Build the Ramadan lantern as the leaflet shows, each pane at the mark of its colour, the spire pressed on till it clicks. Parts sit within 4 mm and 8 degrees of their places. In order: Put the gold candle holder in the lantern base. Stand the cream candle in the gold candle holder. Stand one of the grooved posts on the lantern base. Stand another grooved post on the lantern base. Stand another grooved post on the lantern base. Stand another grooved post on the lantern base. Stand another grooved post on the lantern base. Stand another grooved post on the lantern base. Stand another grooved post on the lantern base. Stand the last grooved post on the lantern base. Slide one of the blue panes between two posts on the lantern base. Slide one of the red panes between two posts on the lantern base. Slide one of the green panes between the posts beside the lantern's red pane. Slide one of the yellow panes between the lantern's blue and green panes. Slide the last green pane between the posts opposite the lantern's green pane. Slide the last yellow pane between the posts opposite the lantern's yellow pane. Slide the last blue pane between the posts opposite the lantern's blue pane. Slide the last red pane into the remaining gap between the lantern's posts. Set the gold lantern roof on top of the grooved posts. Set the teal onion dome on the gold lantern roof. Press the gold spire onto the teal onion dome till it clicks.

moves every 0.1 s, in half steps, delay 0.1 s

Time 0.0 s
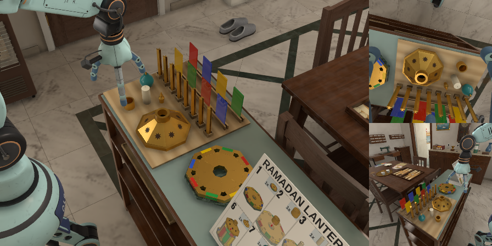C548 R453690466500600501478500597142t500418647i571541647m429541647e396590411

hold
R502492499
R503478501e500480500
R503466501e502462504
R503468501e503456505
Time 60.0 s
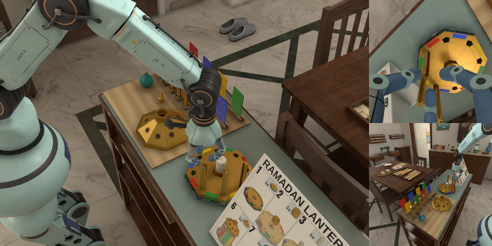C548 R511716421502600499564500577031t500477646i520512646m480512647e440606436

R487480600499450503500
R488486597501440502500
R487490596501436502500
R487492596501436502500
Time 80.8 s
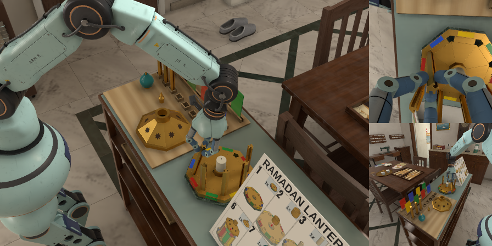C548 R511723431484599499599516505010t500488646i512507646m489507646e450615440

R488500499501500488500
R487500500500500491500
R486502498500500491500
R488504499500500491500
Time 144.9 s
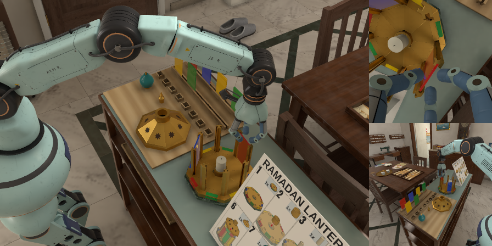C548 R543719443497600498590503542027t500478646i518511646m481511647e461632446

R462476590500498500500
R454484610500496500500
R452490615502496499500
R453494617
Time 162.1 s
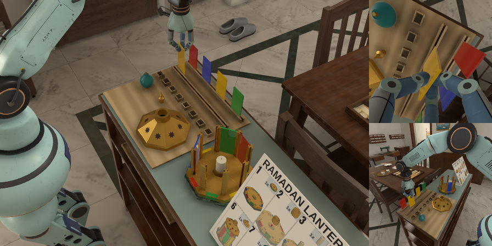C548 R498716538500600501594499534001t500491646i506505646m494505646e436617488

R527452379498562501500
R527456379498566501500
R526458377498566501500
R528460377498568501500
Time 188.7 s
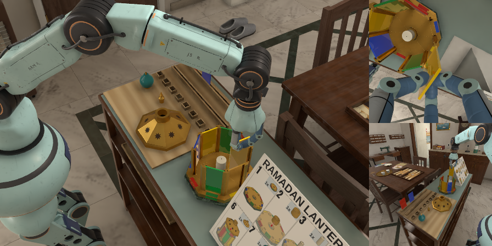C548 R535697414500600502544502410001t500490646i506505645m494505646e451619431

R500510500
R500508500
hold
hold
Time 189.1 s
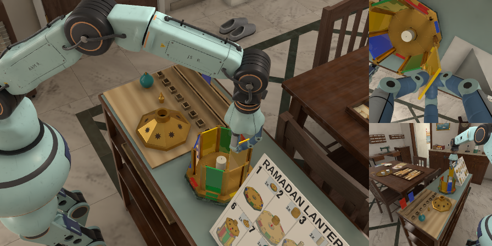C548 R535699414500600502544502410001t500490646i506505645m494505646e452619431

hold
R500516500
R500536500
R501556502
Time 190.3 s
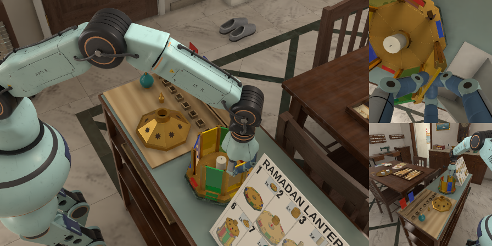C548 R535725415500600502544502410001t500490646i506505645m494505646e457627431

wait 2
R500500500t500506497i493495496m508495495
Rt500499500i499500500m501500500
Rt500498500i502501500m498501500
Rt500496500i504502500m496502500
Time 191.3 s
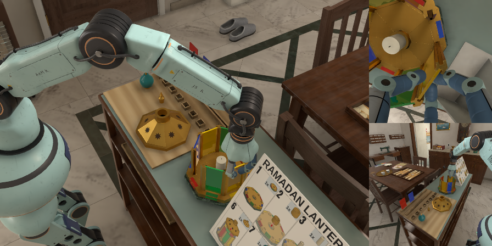C548 R535726415500600502544502410013t500484647i511507646m489508646e458628431

hold
hold
R502482499
R501464502t500494500i506503500m494503500
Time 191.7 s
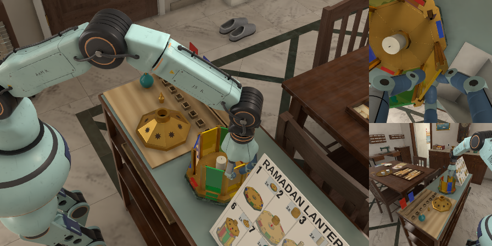C548 R535726415500600502544502410017t500483647i513508646m486509646e458628431

R498454514500498500500
R495456531501496502500i506503500
R493464566500488500500
R489476599500478500500
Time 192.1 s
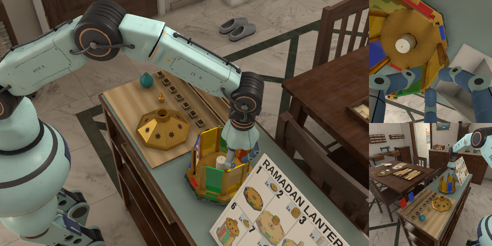C548 R534716419500600502546502411029t500477647i519511646m481511646e455624432

R487486618500464500500
R486490625500452500500
R487492627500446500500
R487494627500444500500
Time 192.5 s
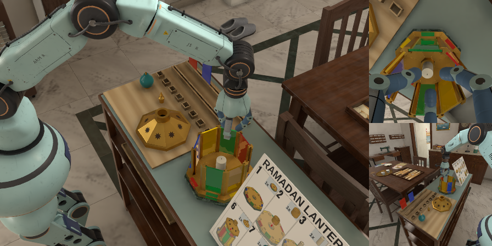C548 R532713445500600502570501428030t500477647i520511647m480512646e452618444

R486498628500444500500
R486500628502444499500
R486500628502444499500
R486500628500444500500
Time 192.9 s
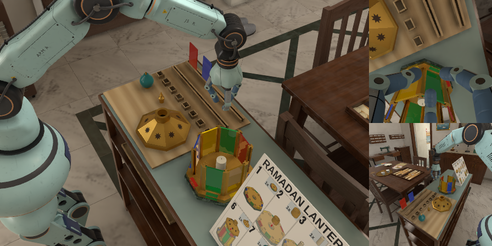C548 R528713477500600501595500469030t500477647i520511647m480512646e449617460

R487502627500444500500
R486506625500444500500
R487506627500444500500
R486508625502444499500
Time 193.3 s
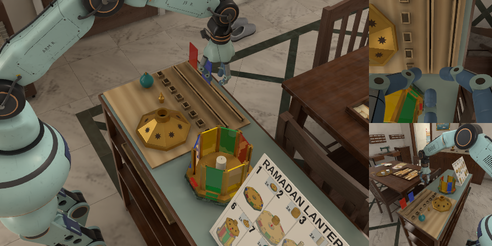C548 R525713501500600500600500506030t500477647i520511647m480512646e449620470

R486510625502446499500
R488512624500452500500
R489516608501466502500
R491518589503478501500
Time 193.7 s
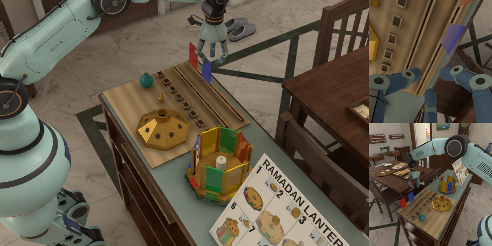C548 R522716528500600499591501542030t500477647i520511647m480512646e450630484

R492520564502488499500
R496520542
R497522521502498499500
R499522507
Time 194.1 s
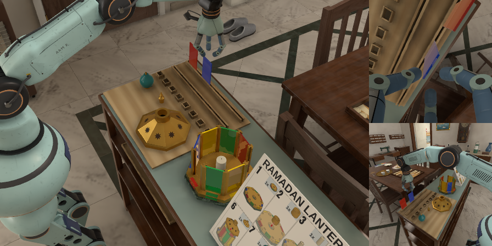C548 R521721541500600500587500550030t500477647i520511647m480512646e451642492

R500518500
R502514499
hold
R500502500
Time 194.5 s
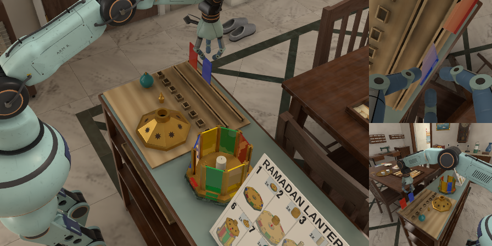C548 R521724541500600501587500550030t500477647i520511647m480512646e451643493

hold
hold
R500518500
R500536500t500505500i496498500m504498500
R500538500
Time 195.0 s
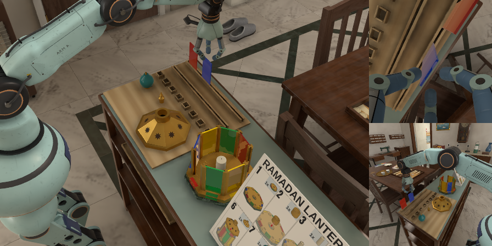C548 R521726541500600501587500550030t500477647i520511647m480512646e451644493

R500526500i496498500m504498500
R500514500t500504498i495497498m504497498
Rt500501500i499500500m500499500
Rm500500501
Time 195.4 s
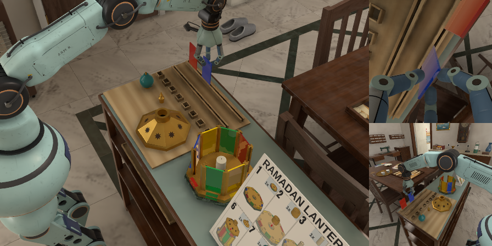C548 R521731541500600501587500550021t500482646i516509646m484509646e452646493

Rt500503501i497498501m502499501
Rt500504500
Rt500505500i496497500m505497500
Rt500505500i495497500m504497500
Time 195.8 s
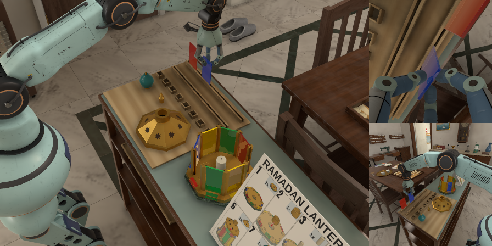C548 R521731541500600501587500550013t500487647i512507647m487508647e452646493

Rt500505500i495497500m504498500
Rt500501500i495497500m505497500
Rt500499499i500500499m505497499
Rt500499499m505496499
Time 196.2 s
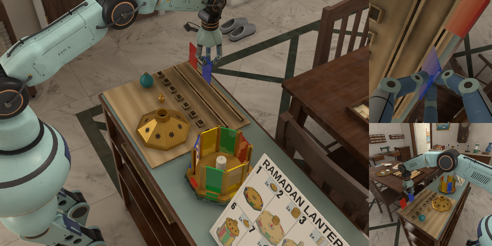C548 R521731541500600501587500550007t500488647i509506648m490506647e452645493

Rm506496499
Rt500507498i493495497m505497497
Rt500512495i486492493m510494493
Rt500516492i482489489m514491489
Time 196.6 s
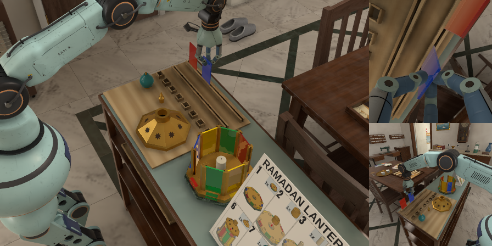C548 R521731541500600501587500550003t500489647i507505646m494505647e452646493

Rt500514492i485490490m514490489
Rt500513493i485490490m515490489
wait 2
R500482500
R501464497
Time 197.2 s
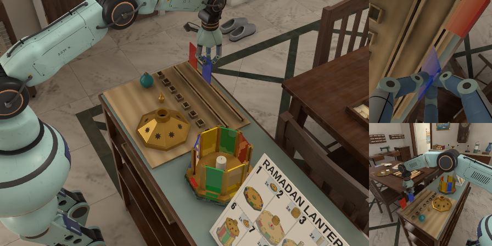C548 R521731541500600501587500550001t500490646i506504645m494504646e452646493

R503446487
R506436468498504501500
R514432433498510501500
R521436403500516500500
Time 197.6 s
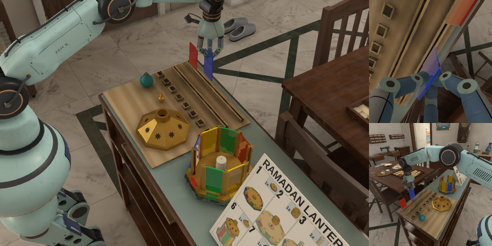C548 R523717533500600500588500547001t500490646i506504645m494504646e450636488

R524442387500524500500
R524452383498530501500
R525458380498530501500
R525460376500530500500
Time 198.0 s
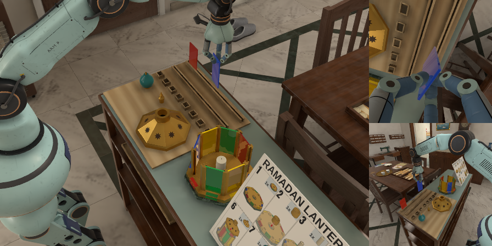C548 R528706508500600500596500528001t500490646i506504645m494504646e450624474

R524464378500532500500
R525466376498532501500
R525468376498530501500
R525470376498530501500
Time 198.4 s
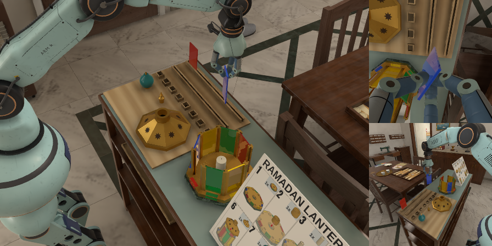C548 R533699484500600501600500508001t500490646i506504645m494504646e450619465

R527472375500532500500
R527476375499532498500
R526480373499530498500
R525482376499528498500
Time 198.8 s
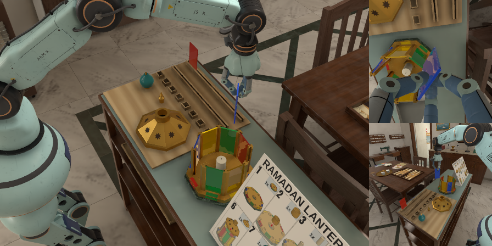C548 R539693453501600501598500481001t500490646i506504645m494504646e453619449

R524486387498524501500
R522490402498518501500
R516498425500510500500
R511504445
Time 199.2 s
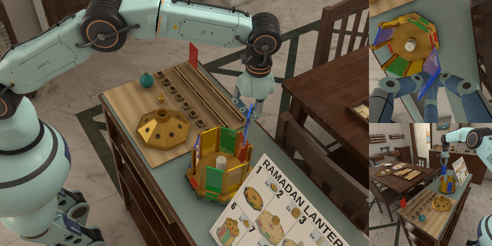C548 R544691431500600501595500468001t500490646i506504645m494504646e457625439

R507508465499502498500
R505512478
R502514490
R501512497
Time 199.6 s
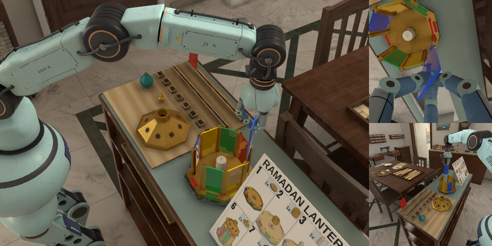C548 R545693426501600501594499467001t500490646i506504645m494504646e458627436

R500506500
hold
hold
R500500500
R500504500501498502500
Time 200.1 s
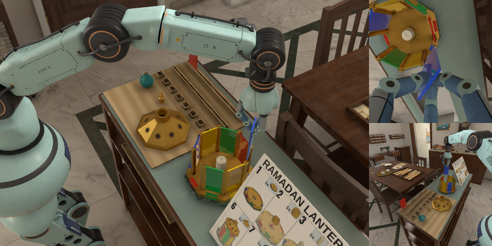C548 R545694426501600501594499467001t500490646i506504645m494504646e458627436

R501510502
R503510501503498501500
R500510500
R499508498
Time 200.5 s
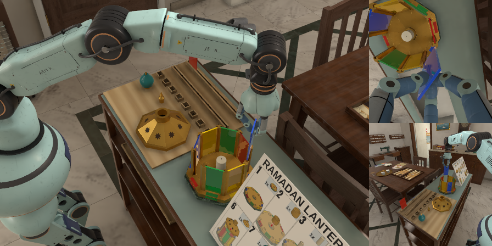C548 R545696426500600502595500469001t500490646i506504645m494504646e459629436

R500508500
R500510500
R500510500
R500506500
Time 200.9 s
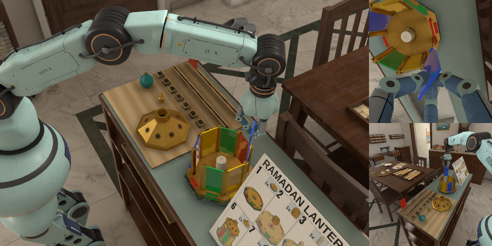C548 R545698426500600502595500468001t500490646i506504645m494504646e459629436

hold
hold
R500516500
R500536500
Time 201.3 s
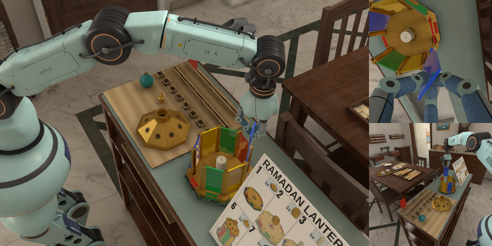C548 R545699426500600502595500468001t500490646i506504645m494504646e459629436

R500556500
R500566500
R500574500
R500572500
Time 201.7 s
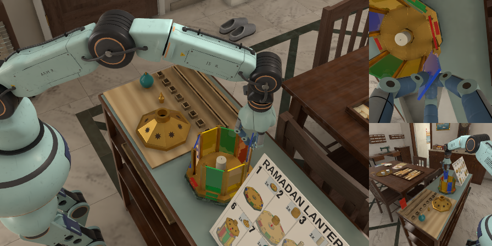C548 R545714426500600502595501468001t500490646i506504645m494504646e461633436

R500560500
R498546501
R500530500
R500520500
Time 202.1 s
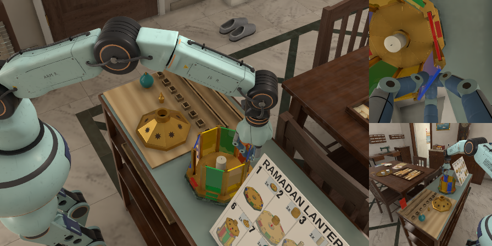C548 R545724426500600502595501468001t500490646i506504645m494504646e463636436

hold
hold
hold
R500500500t500507497i493495496m508495496
Rt500499500i499500500m501500500
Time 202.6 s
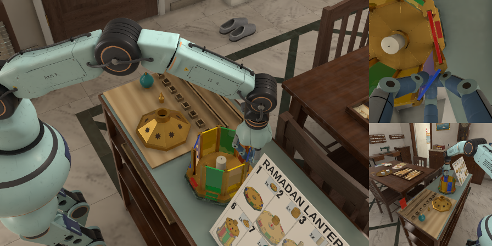C548 R545726426500600502595500468001t500490646i506504645m494504646e463637436

Rt500498500i502501500m498501500
Rt500496499i504502499m497502499
Rt500495499i506503499m494503499
Rt500495500i506502501m494503500
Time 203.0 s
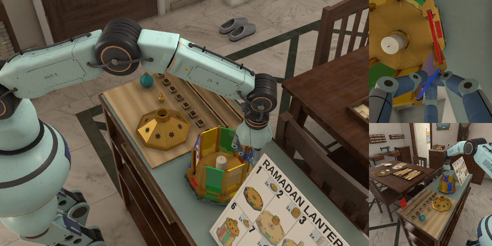C548 R545726426500600502595500468007t500486646i508506645m492506646e463637436

Rt500498500i505502501
Ri503501501
Rt500501500
Rm499500500
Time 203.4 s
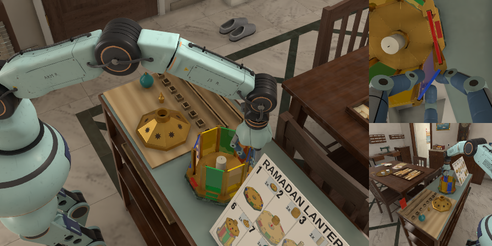C548 R545726426500600502595500468017t500483646i513508646m487508646e463637436

hold
hold
R500482500
R499466503t500494500i506503500m494503500
R496456513
